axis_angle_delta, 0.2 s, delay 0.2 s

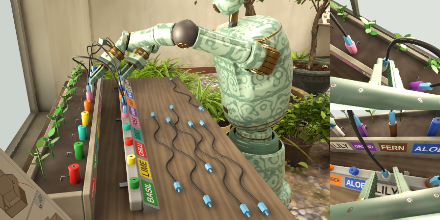R 646 -121 75, 71 28 -64, 35 -94 -2, 36. L 771 79 119, 71 25 -66, 34 -94 1, 13. Base. Camera 689 1225 437, -17 -91 -37, -98 18 1

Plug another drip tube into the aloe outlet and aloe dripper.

right position: 0.0 0.0 -0.1; rotation: 0.45 -0.87 -0.22 0.1
left position: 0.1 0.0 0.3; rotation: 0.02 -1.00 -0.06 0.7; gripper: 3.6
base: 0.0 0.0 0.0
